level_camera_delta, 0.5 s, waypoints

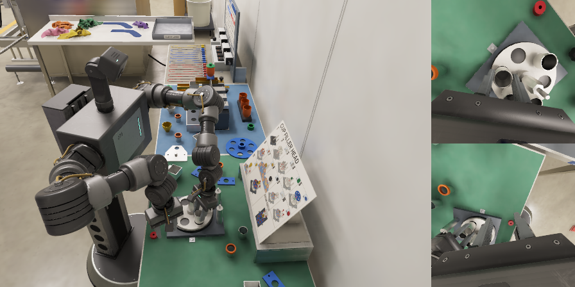R -139 852 565, 0 100 0, -85 0 -53, 46. L -38 982 729, -21 97 -14, -56 0 83, 37. Base. Camera 1869, 2 64 77, 100 -3 0

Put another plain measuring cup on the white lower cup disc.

R500500500500500500500 L501513500500500500490 B500500500
